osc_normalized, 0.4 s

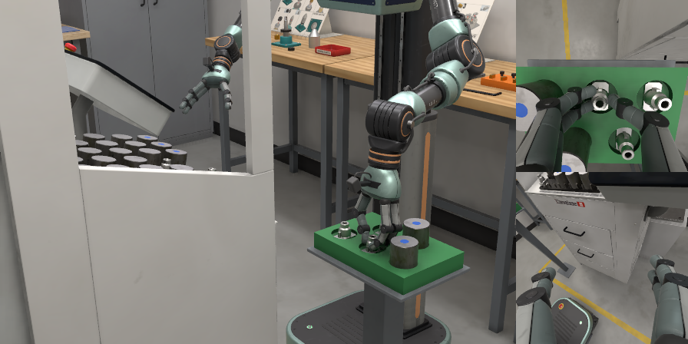R 372 -327 92, 65 50 -57, 53 -84 -12, 126, tips 0 -75 146, 12 74 147, -12 74 147. L 513 541 28, 17 2 -99, -2 -100 -2, 16, tips 0 16 144, 12 -16 145, -12 -17 146. Base. Camera 1365 1428 620, -52 -78 -35, -83 56 -3

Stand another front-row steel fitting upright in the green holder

[-0.002, -0.002, 0.000, 0.000, 0.000, 0.000, -1.00, 0.000, 0.000, 0.000, 0.000, 0.000, 0.000, 0.000, 0.000, 0.000, 0.000, 0.000, 0.000, 0.000, 0.000, 0.000, 0.60, 0.000, 0.032, -0.006, 0.000, -0.035, 0.003, 0.000, -0.048, 0.005, 0.000, 0.000, 0.000]
